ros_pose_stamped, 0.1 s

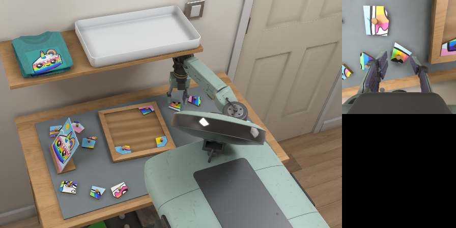R 799 -231 54, 1 0 -100, 25 97 0, 58. Base. Camera -504 512 1463, 62 -34 -71, -40 -91 9
pose: {position: {x: 0.7987, y: -0.2312, z: 0.0536}, orientation: {x: 0.125, y: 0.992, z: 0.000, w: 0.003}}
gripper: {position: 0.0582}
base: {forward: 0.0000, left: 0.0000, turn_left: 0.000}

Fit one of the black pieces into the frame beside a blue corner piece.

pose: {position: {x: 0.7988, y: -0.2312, z: 0.0398}, orientation: {x: 0.126, y: 0.992, z: 0.000, w: 0.003}}
gripper: {position: 0.0244}
